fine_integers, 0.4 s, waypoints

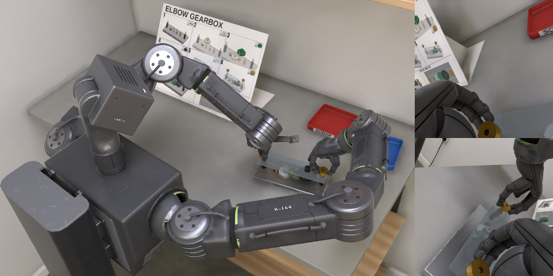R 517 -256 923, 0 1 -100, -27 96 1, 22, tips 12 22 105, 21 57 105, 6 56 105, -8 34 48, -18 34 43. L 473 -89 922, 0 -1 -100, -70 -71 0, 22, tips 12 -21 104, 20 -56 105, 5 -56 105, -8 -34 48, -18 -34 44. Base. Camera -303 -671 1909, 51 52 -69, 66 -75 -8
51674,-25585,92254,4357,-31107,-144,2175,1217,2203,10461,2073,5658,10517,576,5618,10535,-805,3380,4775,-1827,3403,4310,47286,-8862,92169,29038,-11849,31,2184,1162,-2123,10425,2034,-5582,10493,491,-5552,10451,-839,-3441,4805,-1841,-3377,4370,0,0,0

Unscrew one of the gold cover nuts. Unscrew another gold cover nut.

51575,-25570,92234,-7209,-30557,28,2730,1305,2015,10459,2072,5966,10519,571,5871,10533,-788,3426,4795,-1752,3397,4325,47286,-8862,92169,22891,-21531,-65,2572,1252,-2026,10427,2027,-5827,10492,491,-5812,10456,-849,-3439,4821,-1737,-3373,4358,26,0,-3
